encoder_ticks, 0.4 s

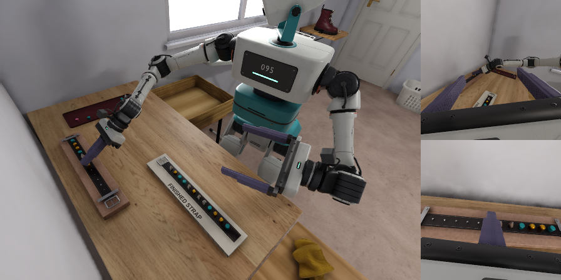R joints 54 52 -64 85 25 -50 -120, 691 -394 58, 77 -18 -61, -23 -97 0, 0. L joints 31 28 -3 102 -72 78 -28, 489 99 302, 16 -98 -7, -93 -17 33, 128. Torso joints 279. Base. Camera 862 252 692, -62 -39 -68, -60 80 8
2661,2638,1325,3010,2337,1479,687,0,2406,2368,2014,3208,1227,2930,1727,128,279,0,0,2048

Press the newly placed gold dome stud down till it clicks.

2680,2672,1332,3068,2369,1427,679,0,2406,2368,2014,3209,1227,2930,1728,128,279,0,0,2048
